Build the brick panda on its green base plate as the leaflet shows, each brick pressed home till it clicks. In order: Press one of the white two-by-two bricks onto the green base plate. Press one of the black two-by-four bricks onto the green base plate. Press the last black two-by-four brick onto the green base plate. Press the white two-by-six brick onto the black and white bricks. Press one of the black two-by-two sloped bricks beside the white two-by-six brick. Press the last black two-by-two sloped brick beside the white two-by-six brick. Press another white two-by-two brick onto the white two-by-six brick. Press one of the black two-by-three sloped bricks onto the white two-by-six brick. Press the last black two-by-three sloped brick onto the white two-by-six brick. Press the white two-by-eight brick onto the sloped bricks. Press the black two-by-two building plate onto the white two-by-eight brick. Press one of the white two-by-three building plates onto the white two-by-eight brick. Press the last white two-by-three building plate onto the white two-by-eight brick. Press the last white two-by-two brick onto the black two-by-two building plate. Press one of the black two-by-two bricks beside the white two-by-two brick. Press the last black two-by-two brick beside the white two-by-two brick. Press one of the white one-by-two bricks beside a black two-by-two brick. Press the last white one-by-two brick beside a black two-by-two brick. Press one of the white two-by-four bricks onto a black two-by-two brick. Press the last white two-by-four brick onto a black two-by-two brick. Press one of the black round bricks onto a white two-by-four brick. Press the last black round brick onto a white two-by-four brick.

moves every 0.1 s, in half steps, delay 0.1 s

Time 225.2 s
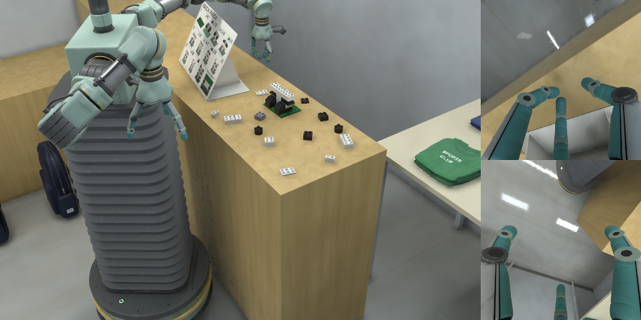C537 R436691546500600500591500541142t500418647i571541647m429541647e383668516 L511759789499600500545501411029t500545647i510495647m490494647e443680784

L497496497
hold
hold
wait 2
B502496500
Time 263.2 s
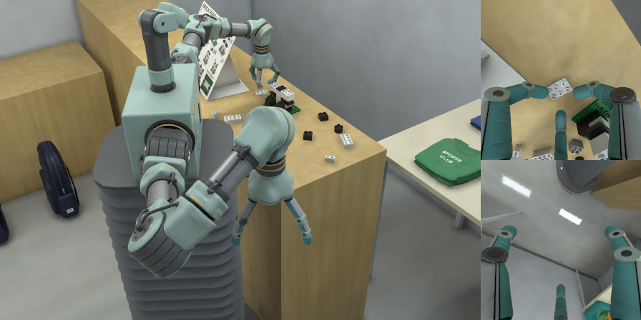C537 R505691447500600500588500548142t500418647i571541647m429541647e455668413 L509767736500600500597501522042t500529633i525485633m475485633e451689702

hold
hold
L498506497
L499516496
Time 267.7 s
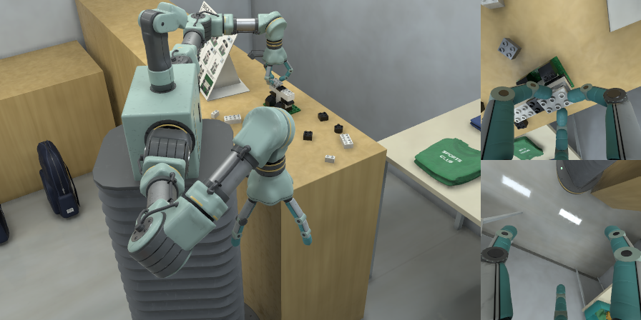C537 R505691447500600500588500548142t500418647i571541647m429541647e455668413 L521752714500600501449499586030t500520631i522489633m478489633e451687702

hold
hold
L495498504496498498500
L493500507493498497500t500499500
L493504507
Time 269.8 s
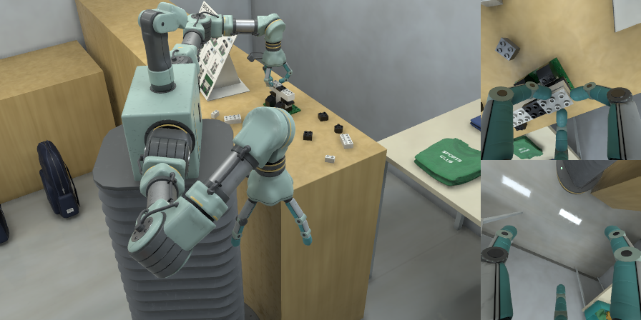C537 R505691447500600500588500548142t500418647i571541647m429541647e455668413 L520755715501600497448503586036t500526632i523488632m477488632e451688702

Li502498500m498498500
Li501500500
Lm500501500
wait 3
L497480500
L497468500
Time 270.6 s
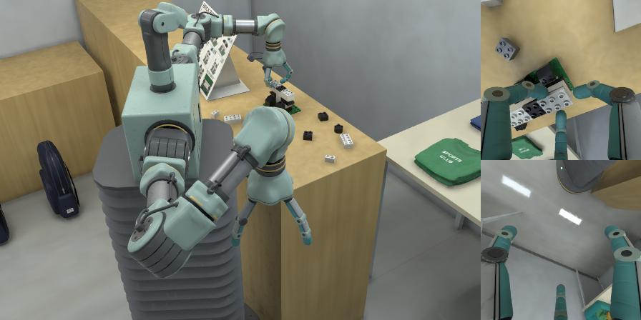C537 R505691447500600500588500548142t500418647i571541647m429541647e455668413 L520755715501600497448503586043t500529633i526485632m474486632e451688702

L499468498
L496480498
hold
hold
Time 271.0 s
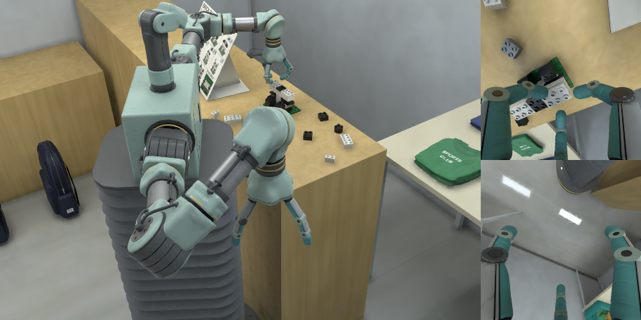C537 R505691447500600500588500548142t500418647i571541647m429541647e455668413 L520751715501600497448503586043t500529633i526485632m474486632e451687702

hold
Lt500495500i497502500m504502500
L499498498t500488500i490506500m510506500
Lt500488500i490506500m510506500
Lt500491500i490506500m511506500
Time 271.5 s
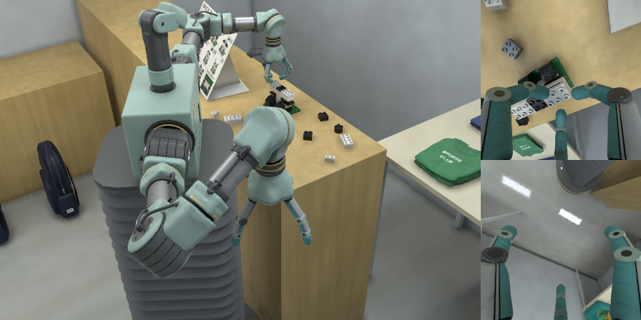C537 R505691447500600500588500548142t500418647i571541647m429541647e455668413 L520751715501600497448503586034t500524633i522487633m478488633e450687702

Lt500492500i491505500m505502500
Lt500497500i495502500m505502500
Lt500498500i496502500m504502500
Lt500500499i498501499m503502499
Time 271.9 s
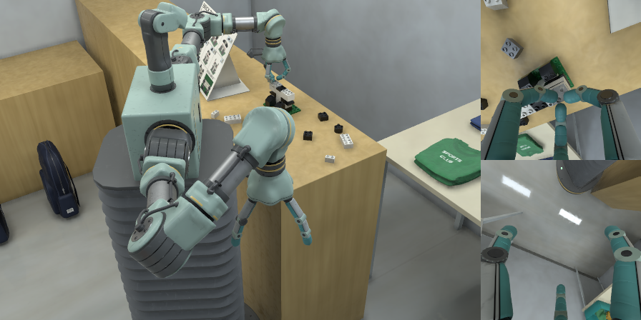C537 R505691447500600500588500548142t500418647i571541647m429541647e455668413 L520751715501600497448503586011t500513633i511494633m487492633e451687702

Lt500495497i493504495m507504495
Lt500499499i498501498m502502498
Lt500496498i495503497m505503497
Lt500501502i502498503m498499503
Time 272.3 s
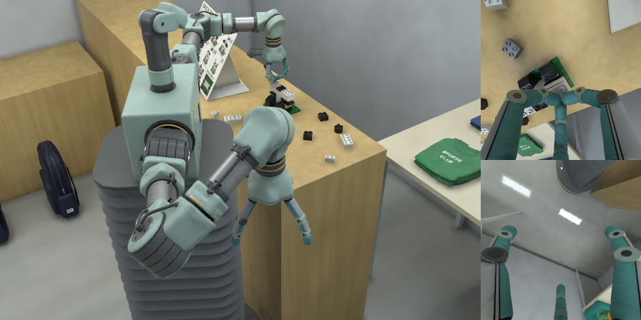C537 R505691447500600500588500548142t500418647i571541647m429541647e455668413 L520751715501600497448503586001t500510631i507496630m493496630e451687702

hold
L503498490503500500500
L507500483506500501500m499499500
L507504483i501500500
L503508490
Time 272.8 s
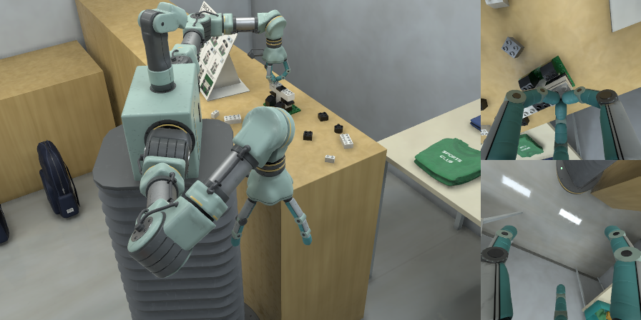C537 R505691447500600500588500548142t500418647i571541647m429541647e455668413 L521751714501600499448501586005t500511633i509494633m491495633e451687702

L498516497501500502500
L496522501
L494524502500498503500
L494526505
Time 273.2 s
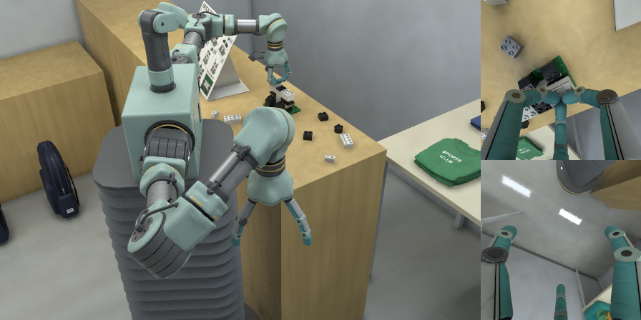C537 R505691447500600500588500548142t500418647i571541647m429541647e455668413 L521753713500600500448500586005t500511632i509495632m491495631e452687702

L494526505m499499502
L494526505500500503500
hold
L494520505t500499500i498501500m501501500
L495506504500500500500t500498500i497501500m503501500
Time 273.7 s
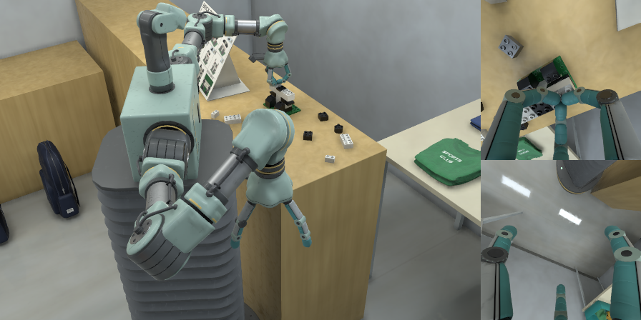C537 R505691446500600501588500548142t500418647i571541647m429541647e455668413 L521754713500600500448500585004t500510631i509495630m491495630e453687702

L497490502
L498482501m501501500
L499480498m502501500
Lt500502502i502499502m498499502
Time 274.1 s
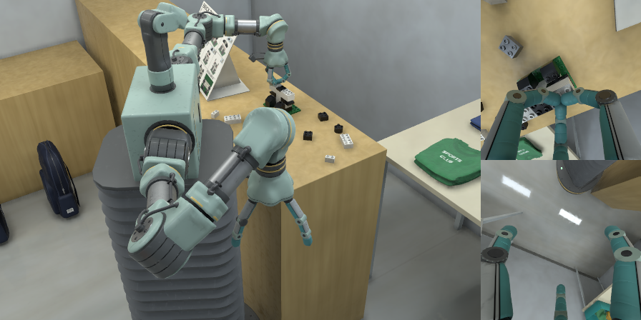C537 R505691447500600500588500548142t500418647i571541647m429541647e455668413 L521753713499600500448500585001t500509631i507495631m493496631e452687702

L495488496
Lt500502501
hold
hold
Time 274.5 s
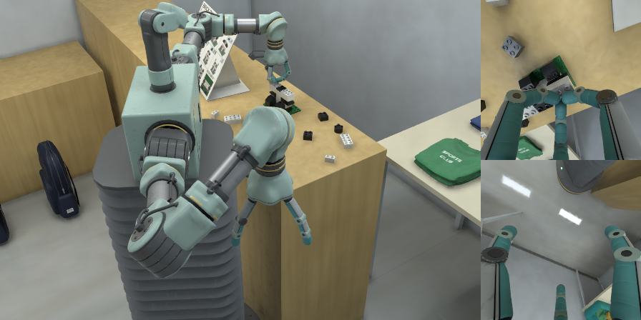C537 R505691447500600500588500548142t500418647i571541647m429541647e455668413 L521752713500600500448500585005t500511633i509495632m491495632e452687702

hold
L500500500
hold
hold
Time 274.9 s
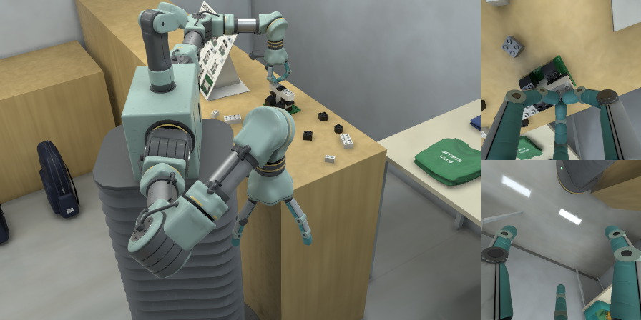C537 R505691447500600500588500548142t500418647i571541647m429541647e455668413 L521752713500600500448500585005t500511633i509495633m491495632e452687702

hold
L495478476499506498500
L491464457499510498500
L491462457
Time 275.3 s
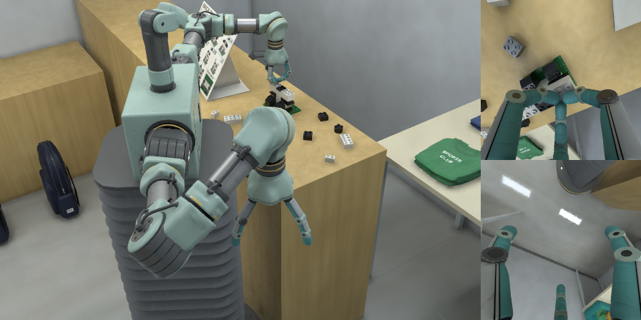C537 R505691447500600500588500548142t500418647i571541647m429541647e455668413 L521751711500600500449500586005t500511633i509495633m491495632e452687702

hold
L496492491500502500500
hold
hold
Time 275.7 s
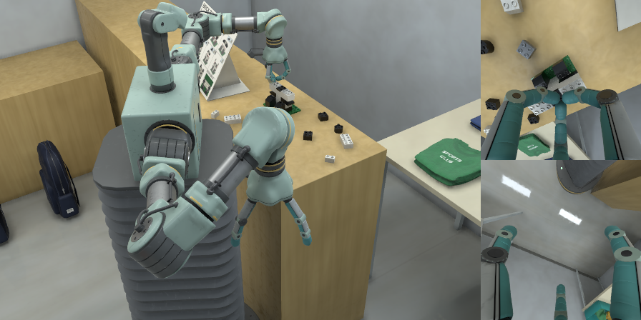C537 R505691447500600500588500548142t500418647i571541647m429541647e455668413 L520747707500600500452500588005t500511633i509495633m491495632e450687702

Li501500500
Lt500508507i508496507m492495507
Lt500526514i526485516m473485516
L497496500t500552516i547473516m452472516
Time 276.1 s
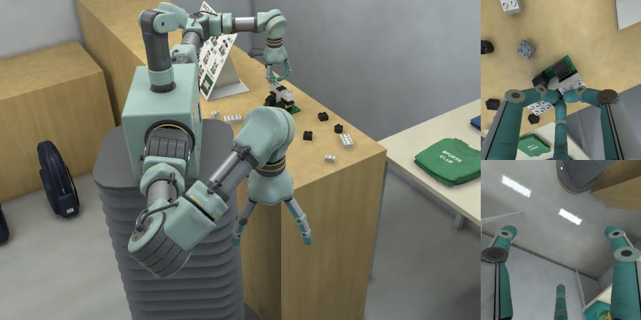C537 R505691447500600500588500548142t500418647i571541647m429541647e455668413 L521747707500600500452500588015t500516637i513492637m487492637e450687702

Lt500555508i549472507m451472507
Lt500543499i537478498m463479498
Lt500523496i520488496m481489496
hold
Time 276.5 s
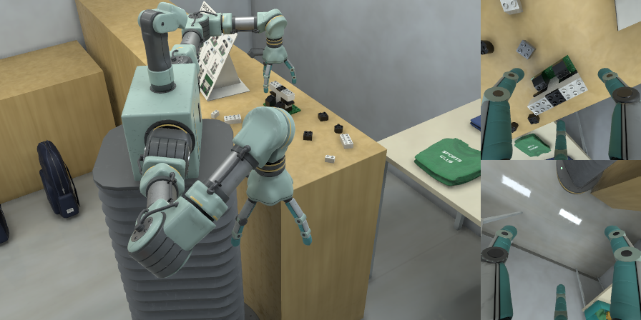C537 R505691447500600500588500548142t500418647i571541647m429541647e455668413 L520747707500600500452500588136t500577648i566462648m434462648e450687702

Lt500503499m497498499
Lt500499500i498501500m502501500
Lt500490502i495503501m507504502
Lt500487503i479512506m521512506
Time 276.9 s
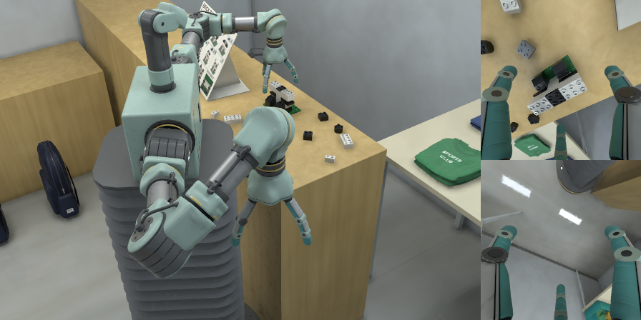C537 R505691447500600500588500548142t500418647i571541647m429541647e455668413 L520747707500600500452500588142t500581647i570460647m431460647e450687702

Lt500487503i479512505m521512505
Lt500489502i479512504m521512503
Lt500492501i479512501m521512501
Lt500493500i479512499m521512499
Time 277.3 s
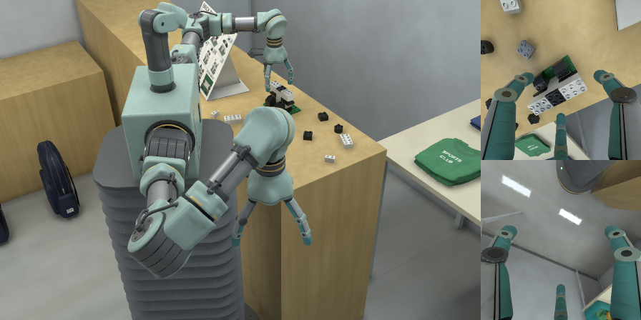C537 R505691447500600500588500548142t500418647i571541647m429541647e455668413 L520747707500600500452500588098t500565650i547473653m455474652e450687702

Lt500493499i479512498m521512497
Lt500492499i480512496m520511496
Lt500489498i482510496m517510496
Lt500489497i486508496m513508497
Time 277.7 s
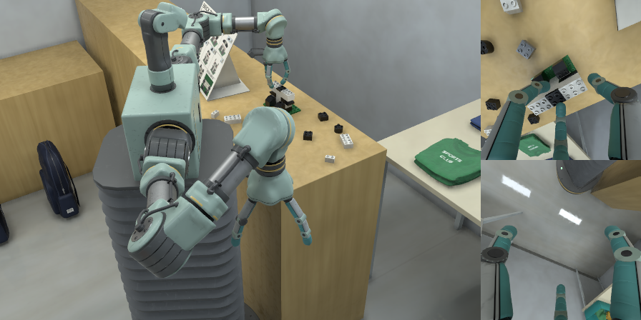C537 R505691447500600500588500548142t500418647i571541647m429541647e455668413 L520747707500600500452500588053t500555650i522488650m479488650e450687702

Lm508505497
hold
hold
L493498463500504500500
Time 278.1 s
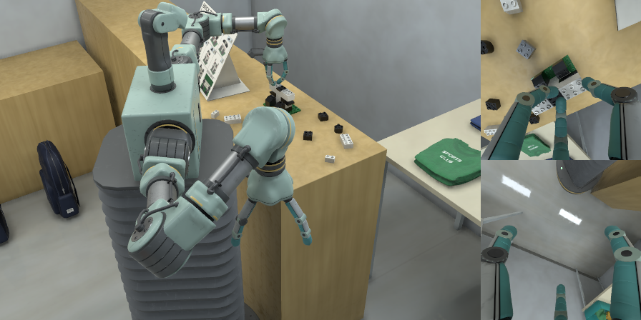C537 R505691447500600500588500548142t500418647i571541647m429541647e455668413 L520747707500600500452500588031t500545647i511493647m489494647e450687702

L489498427500510500500
L484498388500516500500
L481496371500520500500
L479496362500522500500
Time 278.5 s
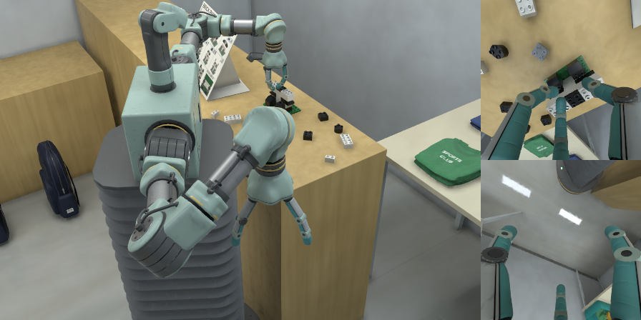C537 R505691447500600500588500548142t500418647i571541647m429541647e455668413 L519747695500600500457500590031t500545647i511494647m490494646e449687702

L481496361500524500500
L481498361500524500500
L479498362498524501500
L479498362498522501500
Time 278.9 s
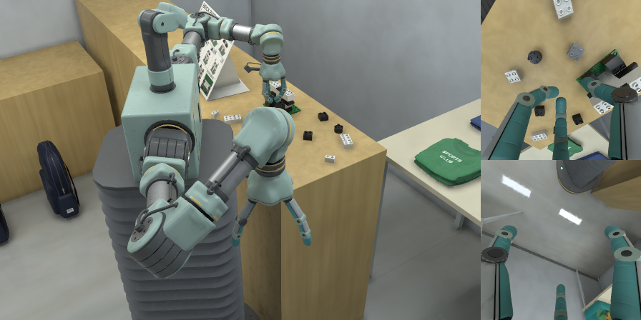C537 R505691447500600500588500548142t500418647i571541647m429541647e455668413 L516747671500600501470499595031t500545647i511494647m490494646e452687702

L479500362498522501500e575484485
L480512366498524501500e590486482
L481528375497524500500e596488472
L485556405497522500500
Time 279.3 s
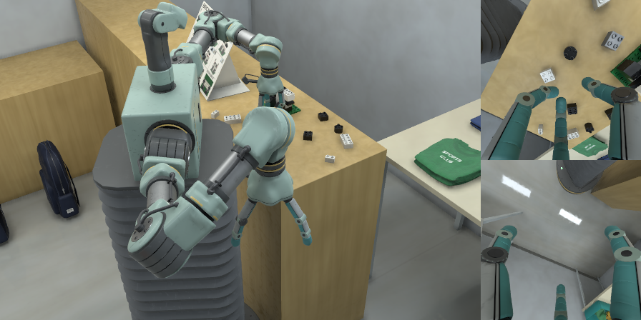C537 R505691447500600500588500548142t500418647i571541647m429541647e455668413 L513748648500600501484499599031t500545647i511494647m490494646e464685700

L488578439497518500500
L493580473498514501500
L494568492500512500500
L497540500
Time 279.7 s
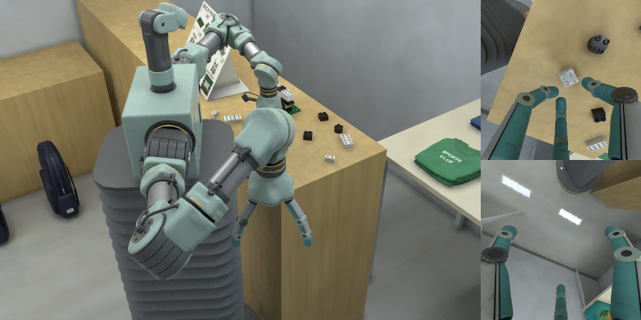C537 R505691447500600500588500548142t500418647i571541647m429541647e455668413 L511760637500600500494500600031t500545647i511494647m490494646e475687696

L497518502
hold
hold
hold
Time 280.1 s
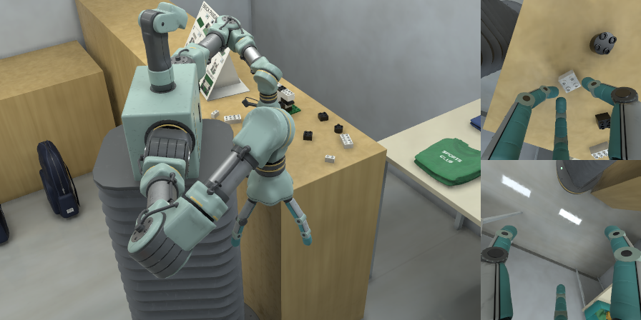C537 R505691447500600500588500548142t500418647i571541647m429541647e455668413 L511764637500600500497500600031t500545647i511494647m490494646e476689696

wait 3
L498498501
hold
hold
L497516502
L498532504497498500500
L498542504
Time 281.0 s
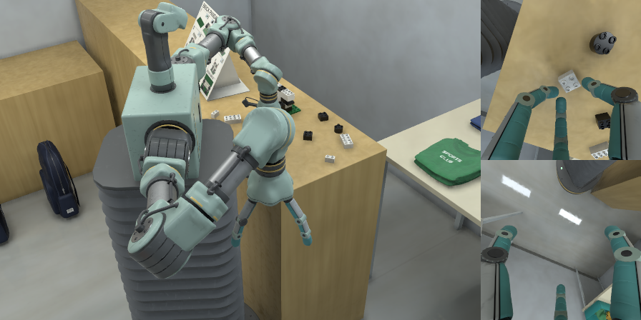C537 R505691447500600500588500548142t500418647i571541647m429541647e455668413 L511765637500600500496500600031t500545647i511494647m490494646e476689696

L500538503
L498524501500500500500
L497512500
hold
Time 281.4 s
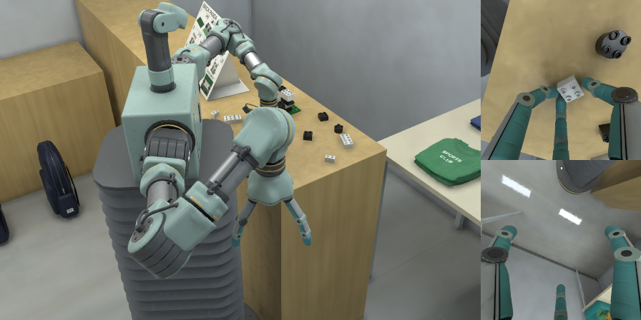C537 R505691447500600500588500548142t500418647i571541647m429541647e455668413 L511772638500600499496500600031t500545647i511494647m490494646e477692696

hold
hold
Lt500492500
Lt500488500
Lt500488500
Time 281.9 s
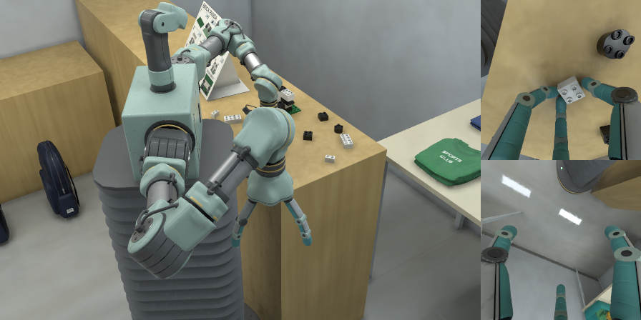C537 R505691447500600500588500548142t500418647i571541647m429541647e455668413 L511772638500600500496500600029t500544647i511494647m490494646e477692696

Lt500499500i498502499m501501500
Lt500492497i487509492m512508493
Lt500483494i477515483m522514484
Lt500475490i474516478m526516478
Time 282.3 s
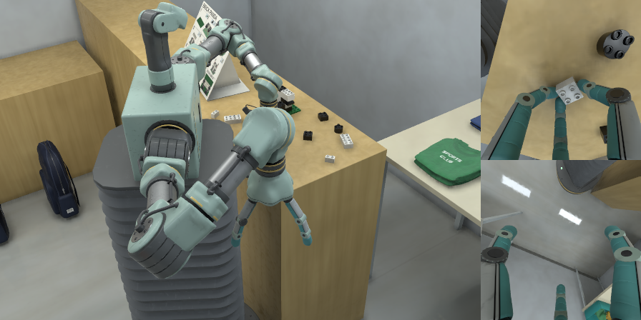C537 R505691447500600500588500548142t500418647i571541647m429541647e455668413 L511772638500600500496500600023t500538647i508494646m492494646e477692696

Lm523514481
Lt500475491i476515481m523515481
hold
hold
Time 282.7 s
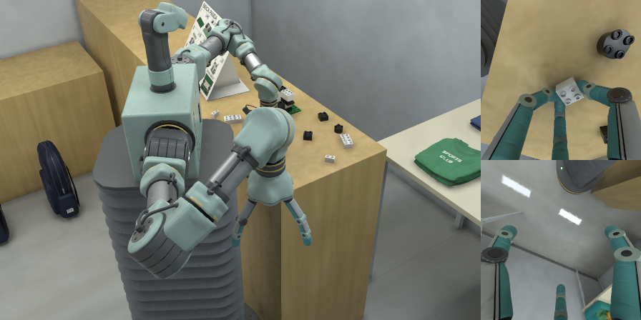C537 R505691447500600500588500548142t500418647i571541647m429541647e455668413 L511772638500600500496500600018t500536646i505495644m495495644e477692696

L497468510500506500500i477516480
L494440526500514500500
L491424559500528500500
L483434589500540500500
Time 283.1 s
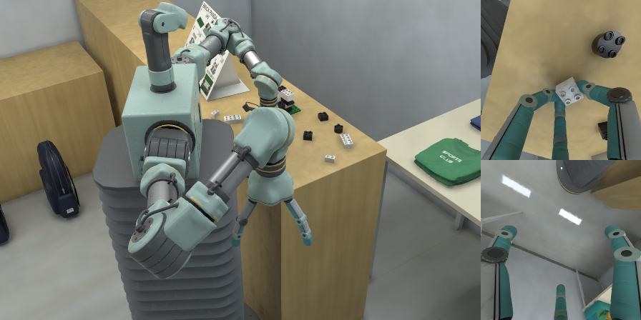C537 R505691447500600500588500548142t500418647i571541647m429541647e455668413 L511768639500600500499500600018t500536646i504495645m494495645e475691696

L480448613500550500500
L483456623500554500500
L490460626502558499500
L500460626502558499500
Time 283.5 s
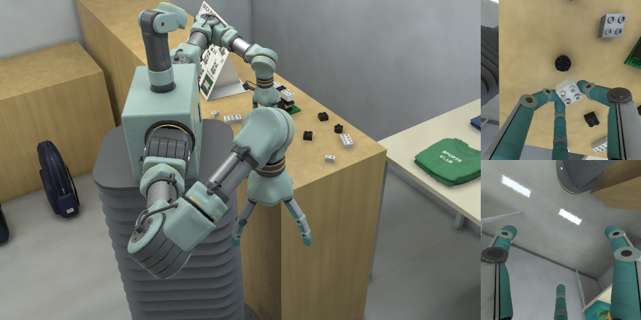C537 R505691447500600500588500548142t500418647i571541647m429541647e455668413 L509758656500600499524501597018t500536646i504495645m494495645e456688701

L513460624502558499500
L526460622501558502500
L540460617503558500500
L548462611503558500500
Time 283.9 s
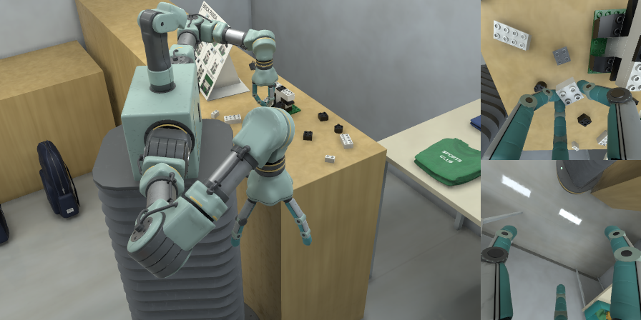C537 R505691447500600500588500548142t500418647i571541647m429541647e455668413 L511751680500600499559501581018t500536646i504495645m494495645e445688702

L549466602502554499500
L547474592502548499500
L537488572502536499500
L526502550502526499500
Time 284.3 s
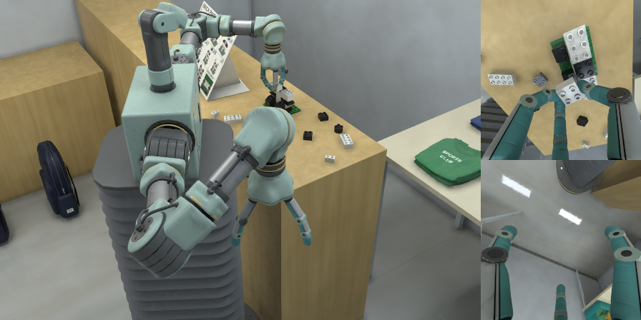C537 R505691447500600500588500548142t500418647i571541647m429541647e455668413 L519746696500600499578501562018t500536646i504495645m494495645e449687702

L514506527502516499500
hold
hold
L497498500
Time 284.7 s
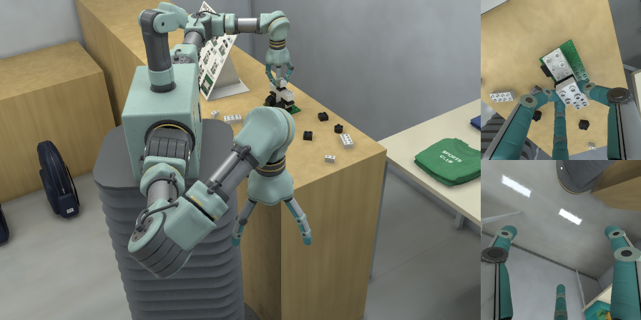C537 R505691447500600500588500548142t500418647i571541647m429541647e455668413 L523747702500600499586500552018t500536646i504495645m494495645e452687702

hold
hold
L499502498502500499500
L499506498503502498500
L499508498
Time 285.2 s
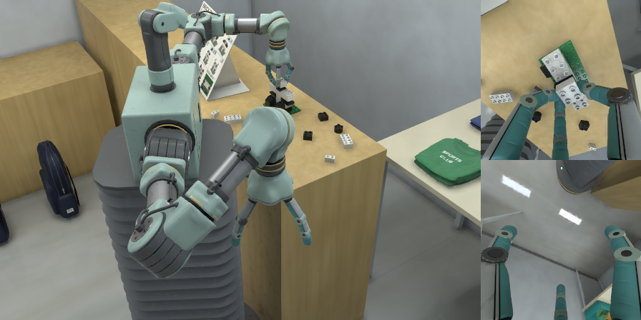C537 R505691447500600500588500548142t500418647i571541647m429541647e455668413 L523748702500600500586500552018t500536646i504495645m494495645e452687702

L497508500
L497506500
L497506500
hold
